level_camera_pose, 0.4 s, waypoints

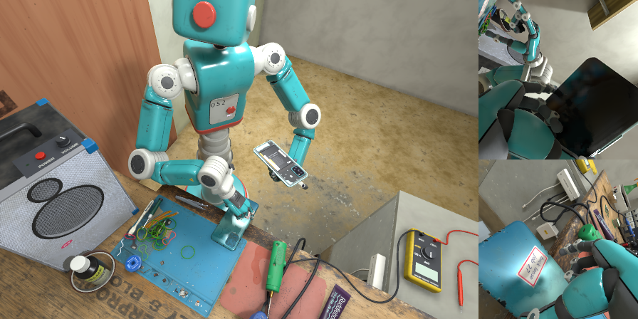R 43 628 270, -2 100 -5, 88 -1 -48, 46, tips 10 -7 81, 12 69 81, 4 29 49, -6 27 43, -14 26 39. L 162 553 375, 2 -100 -7, 84 -2 54, 49, tips 10 10 79, 14 -72 81, 4 -25 69, -7 -25 69, -17 -62 71. Camera 651, 6 81 58, 100 -7 0
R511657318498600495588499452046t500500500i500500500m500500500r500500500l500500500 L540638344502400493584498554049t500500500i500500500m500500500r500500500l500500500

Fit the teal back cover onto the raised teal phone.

R511657318498600495588499452051t500496499i503501500l500500499 L541638344503400493584498554034t500498501i500504501r500499501l500500499
